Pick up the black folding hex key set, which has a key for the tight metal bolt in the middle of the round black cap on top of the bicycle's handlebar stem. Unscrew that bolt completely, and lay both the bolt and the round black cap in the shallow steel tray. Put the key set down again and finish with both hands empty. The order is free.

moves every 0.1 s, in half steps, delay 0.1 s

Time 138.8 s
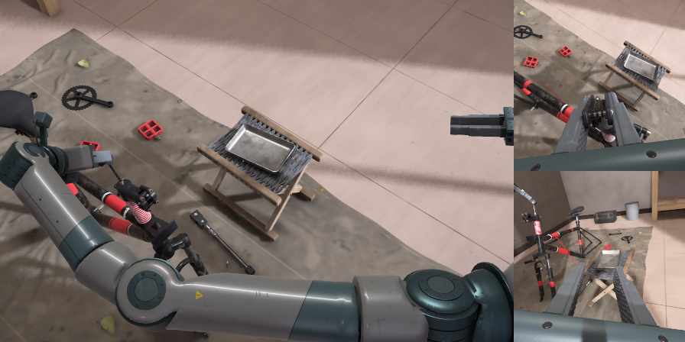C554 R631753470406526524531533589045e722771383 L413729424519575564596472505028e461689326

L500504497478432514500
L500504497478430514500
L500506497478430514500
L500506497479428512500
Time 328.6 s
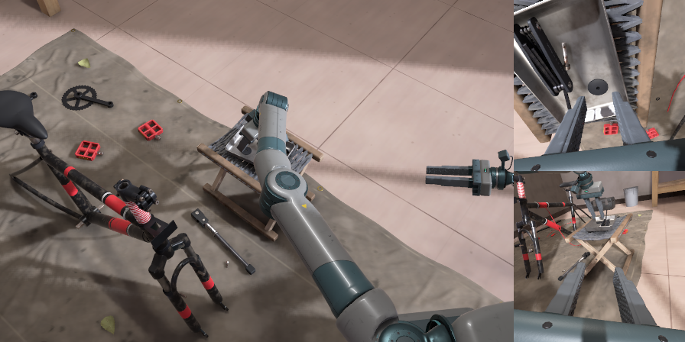C554 R631811470406526524531533589045e754794395 L493822509469592522436497424041e517749411

L512388465
L515390452e437422457
L516396447e441422451
L514412451
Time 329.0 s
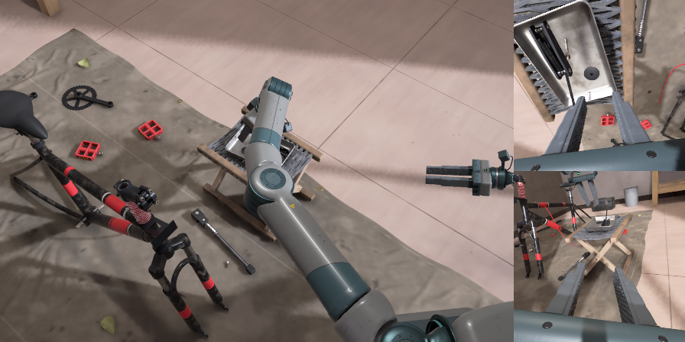C554 R631811470406526524531533589045e754794395 L495803504469592522436497424041e508738406

L513432459
L507460473
hold
hold
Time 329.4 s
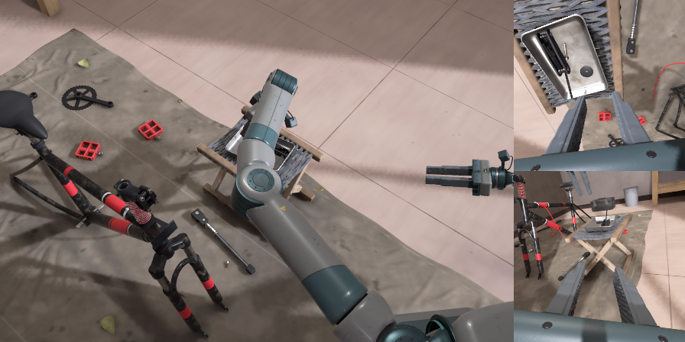C554 R631810470406526524531533589045e754794395 L497792498469592523436497424041e501729400

hold
hold
hold
hold
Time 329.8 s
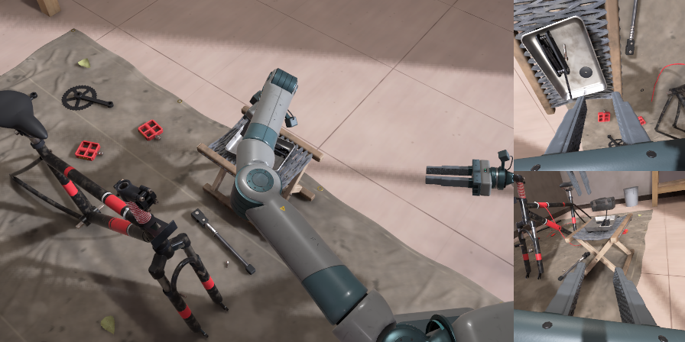C554 R631811470406526524531533589045e754794395 L497791497469593522436497424041e501728399

hold
hold
hold
hold
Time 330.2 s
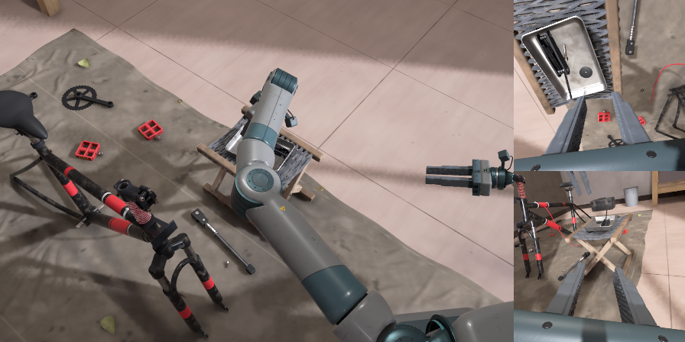C554 R631811470406526524531533589045e754794395 L497791497469593522436497424041e501728399

done
